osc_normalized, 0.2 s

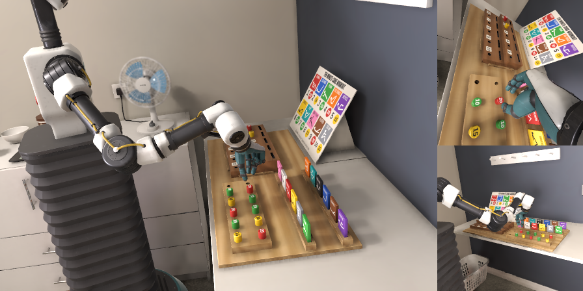R 485 -449 1001, 0 0 -100, 71 71 0, 30, tips 15 24 124, 23 69 125, 7 70 126, -10 40 66, -21 39 59. Base. Camera 122 -1473 1574, 24 89 -39, 94 -31 -12

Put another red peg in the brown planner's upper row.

[-0.003, -0.008, -0.076, 0.000, 0.000, 0.000, 0.37, 0.000, 0.000, 0.000, 0.000, 0.000, 0.000, 0.000, 0.000, 0.000, 0.000, 0.000, 0.000, 0.000, 0.000, 0.000, 0.000, 0.000, 0.000]
